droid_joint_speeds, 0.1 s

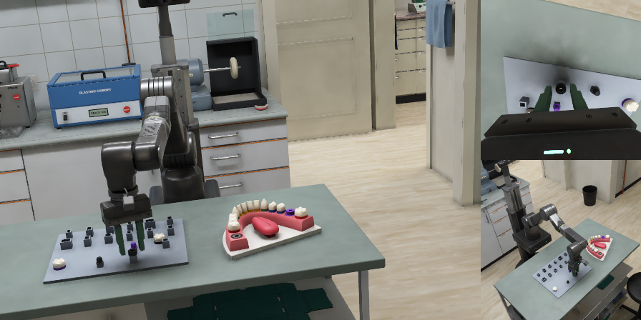R joints 5 59 34 0 87 -22, 755 -124 927, 0 0 -100, 29 -96 0, 36. Torso joints 377. Base. Camera 2191 44 1567, -95 7 -30, 10 99 -8

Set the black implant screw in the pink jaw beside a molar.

[0.01, 0.01, 0.02, 0.00, -0.04, -0.01, 0.67, 0.000, 0.000, 0.000, 0.00]
